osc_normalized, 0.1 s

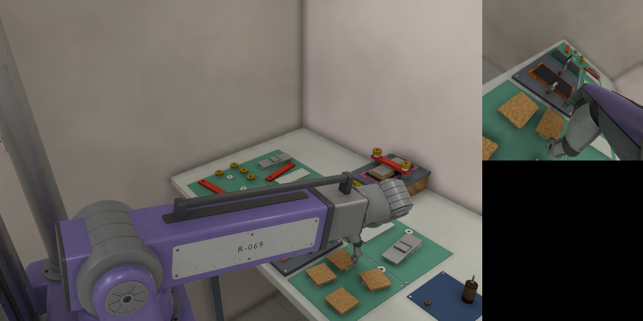R 549 167 50, -1 0 -100, -18 98 0, 38, tips 15 9 122, 15 86 123, 6 36 87, -8 31 78, -18 32 70. Base. Camera 96 -514 766, 26 83 -50, 94 -34 -7

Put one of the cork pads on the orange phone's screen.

[0.002, -0.002, -0.042, 0.000, 0.000, 0.000, 0.19, 0.000, 0.000, 0.000, 0.000, 0.000, 0.000, 0.000, 0.000, 0.000, 0.000, 0.000, 0.000, 0.000, 0.000, 0.000, 0.000, 0.000, 0.000]
